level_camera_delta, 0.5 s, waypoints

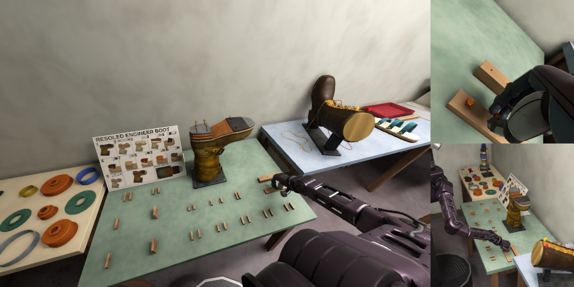R 306 648 415, -2 100 7, -26 -7 96, 2, tips 13 30 104, 20 45 105, 6 46 104, -8 34 50, -18 33 46. Base. Camera 682, 0 65 76, 100 0 0

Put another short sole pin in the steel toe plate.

R481414529500500500498t501507498i499497499m500497499r500501497l500501497 B500500500
